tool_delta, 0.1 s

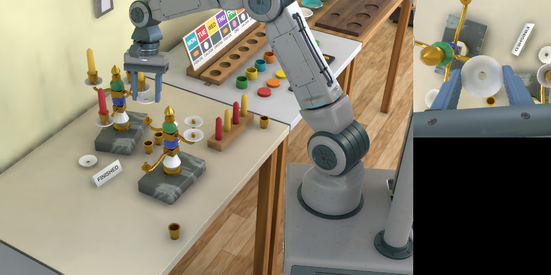R -166 889 1369, -4 97 -26, -99 0 16, 51. Base. Camera 1153, 0 60 80, 100 1 0

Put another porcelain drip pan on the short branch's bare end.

R494501526500501500497
